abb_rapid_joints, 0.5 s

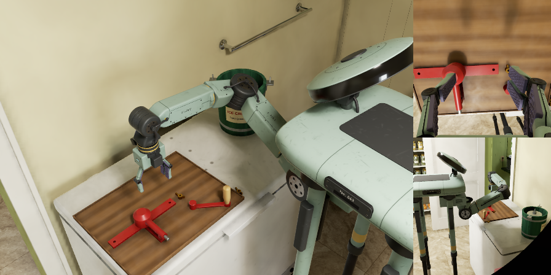R joints 6 113 -79 99 -69 97 91, 562 354 136, 7 -2 -100, 9 -100 2, 87. Torso joints 613. Base. Camera -339 749 1067, 65 -44 -62, -59 -81 -4
MoveAbsJ [5.9,113.2,-79.4,99.4,-69.1,97.3,91.2], vmax, fine, tool0;
g_MoveTo 87.5;
Set_torso [613.3];
Set_base [0.0,0.0,0.0];

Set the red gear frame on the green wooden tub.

MoveAbsJ [-5.4,109.5,-84.8,92.7,-70.3,93.9,91.2], vmax, fine, tool0;
Set_base [-0.1,0.0,0.0];
